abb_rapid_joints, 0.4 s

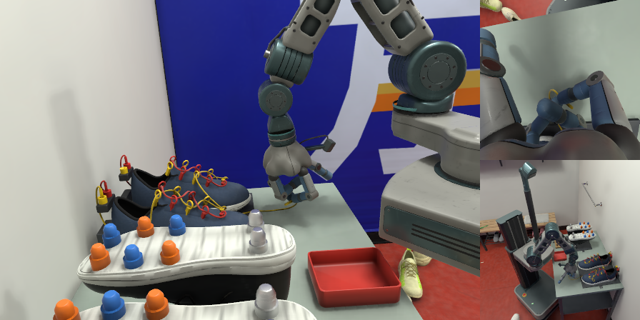R joints 25 -73 29 128 3 31 -40, 397 119 28, -7 -14 -99, 5 99 -14, 83, tips 0 -126 136, 7 0 132, 0 -23 98, -7 0 132. Torso joints 573. Base. Camera -122 708 433, 72 -60 -34, -66 -75 -7
MoveAbsJ [24.7,-73.1,28.9,128.2,2.8,31.4,-39.9], vmax, fine, tool0;
g_MoveTo 83.3;
Set_thumb [0.0,-125.8,135.9];
Set_index [7.2,0.0,131.7];
Set_middle [0.0,-23.5,98.2];
Set_ring [-7.1,0.0,131.6];
Set_torso [572.5];
Set_base [0.0,0.0,0.0];

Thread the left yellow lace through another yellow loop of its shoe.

MoveAbsJ [15.4,-54.3,29.3,108.8,-10.3,53.0,-6.6], vmax, fine, tool0;
g_MoveTo 83.4;
Set_thumb [0.0,-126.0,135.8];
Set_index [1.9,0.0,127.4];
Set_middle [0.0,-23.4,97.9];
Set_ring [-1.9,0.0,127.4];
